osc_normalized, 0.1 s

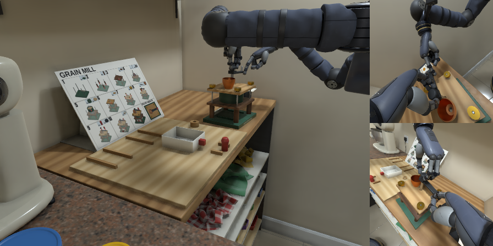R 529 -68 1095, -22 26 -94, 77 64 0, 0, tips 32 78 95, 29 110 121, 5 40 64, -10 37 59, -22 37 54. L 568 68 1138, 0 1 -100, -23 97 1, 26, tips 16 -27 124, 24 -67 125, 6 -69 125, -10 -43 56, -22 -42 51. Camera -155 956 1308, 71 -61 -35, -65 -76 -1

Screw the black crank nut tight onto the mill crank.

[0.000, 0.000, 0.000, 0.000, 0.000, 0.000, 1.00, 0.000, 0.000, 0.000, 0.000, 0.000, 0.000, 0.000, 0.000, 0.000, 0.000, 0.000, 0.000, 0.000, 0.000, 0.000, 0.000, 0.000, 0.000, 0.001, 0.000, 0.261, 0.48, 0.000, 0.000, 0.000, 0.000, 0.000, 0.000, 0.000, 0.000, 0.000, 0.000, 0.000, 0.000, 0.000, 0.000, 0.000]
